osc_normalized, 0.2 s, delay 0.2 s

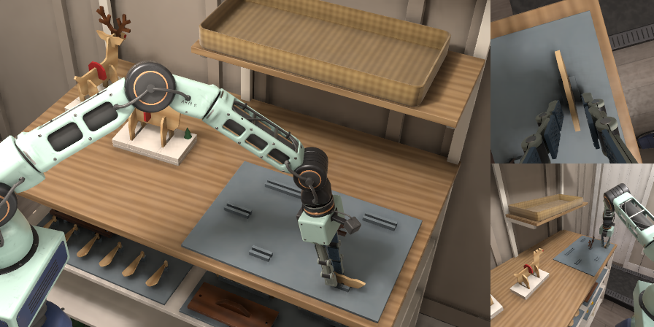R 270 -632 864, -5 -25 -97, -98 21 0, 28. Base. Camera -764 -701 2085, 72 19 -67, 25 -97 0

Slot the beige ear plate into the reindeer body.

[0.000, 0.000, 0.000, 0.000, 0.000, 0.000, 1.00, 0.000, 0.000, 0.000]
